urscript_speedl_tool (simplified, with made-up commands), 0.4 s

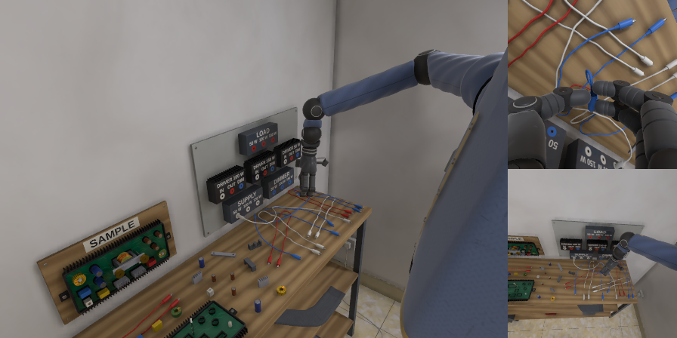R 179 625 1135, -11 99 -5, 4 -4 -100, 3, tips 0 -14 159, 15 9 160, -15 14 161. Base. Camera 750, -2 40 92, 100 6 0

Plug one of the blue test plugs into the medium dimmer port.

speedl(in_tool([-0.030, -0.136, 0.026, 0.23, -0.05, 1.33]), a=5)
rq_move(255)
set_thumb([0.000, 0.006, -0.003])
set_index([0.000, -0.005, -0.003])
set_middle([0.000, -0.003, -0.001])
set_base([0.000, 0.000, 0.000])
